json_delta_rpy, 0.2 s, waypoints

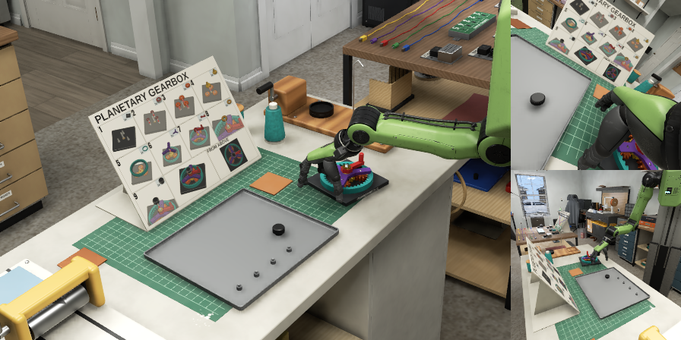R 500 -276 63, 3 6 -100, 91 -42 0, 96, tips 15 -8 124, 24 104 125, 6 104 126, -10 40 66. Base. Camera 74 1216 1060, 31 -80 -52, -94 -33 -6

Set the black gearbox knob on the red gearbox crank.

{"arm": {"position": {"x": 21.0, "y": 34.8, "z": 3.1}, "rotation": {"roll": -1.2, "pitch": 0.5, "yaw": 7.5}, "grip": 0.75, "thumb": {"thumb_x": -0.1, "thumb_y": 14.3, "thumb_z": 1.0}, "index": {"index_x": 0.0, "index_y": -12.7, "index_z": 0.6}, "middle": {"middle_x": 0.0, "middle_y": -11.8, "middle_z": 0.0}, "ring": {"ring_x": 0.0, "ring_y": 0.3, "ring_z": -0.3}}}
